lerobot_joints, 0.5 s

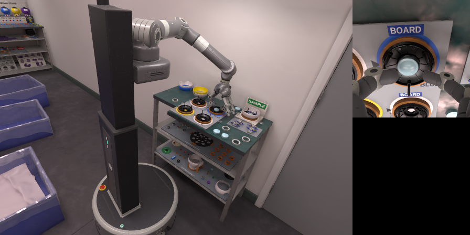R joints -34 88 -61 94 63 75 7, 582 -90 43, -10 -2 -99, 10 -99 1, 39, tips 0 -33 158, 30 112 167, 0 29 160, -30 111 167. Torso joints 929. Base. Camera -406 -824 674, 55 65 -53, 79 -60 9
{"j1.pos": -34.2, "j2.pos": 88.1, "j3.pos": -61.0, "j4.pos": 93.9, "j5.pos": 62.9, "j6.pos": 74.6, "j7.pos": 6.9, "grip.pos": 26, "thumb_x.pos": 0.0, "thumb_y.pos": -33.2, "thumb_z.pos": 157.8, "index_x.pos": 30.3, "index_y.pos": 112.3, "index_z.pos": 166.5, "middle_x.pos": 0.0, "middle_y.pos": 29.4, "middle_z.pos": 160.3, "ring_x.pos": -30.3, "ring_y.pos": 111.5, "ring_z.pos": 166.9, "t1.pos": 929.4, "forward.pos": 0.0, "left.pos": 0.0, "turn_left.pos": 0.0}

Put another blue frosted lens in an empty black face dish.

{"j1.pos": -28.3, "j2.pos": 85.1, "j3.pos": -62.8, "j4.pos": 105.4, "j5.pos": 67.6, "j6.pos": 75.4, "j7.pos": 1.2, "grip.pos": 26, "thumb_x.pos": 0.0, "thumb_y.pos": -32.5, "thumb_z.pos": 157.8, "index_x.pos": 30.3, "index_y.pos": 124.2, "index_z.pos": 157.3, "middle_x.pos": 0.0, "middle_y.pos": 30.0, "middle_z.pos": 160.2, "ring_x.pos": -30.3, "ring_y.pos": 124.3, "ring_z.pos": 157.3, "t1.pos": 929.6, "forward.pos": 0.1, "left.pos": 0.0, "turn_left.pos": 0.0}
